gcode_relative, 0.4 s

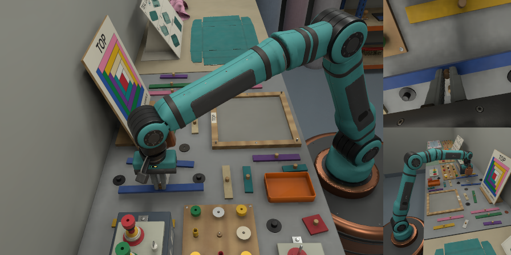R 792 356 52, 0 0 -100, 100 3 0, 10. Camera 638 907 767, 7 -74 -67, -100 -3 -6

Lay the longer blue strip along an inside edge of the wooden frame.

G91 G1 X-68.3 Y-55.6 Z23.7 A0.1 B-0.2 C14.3 S0.1
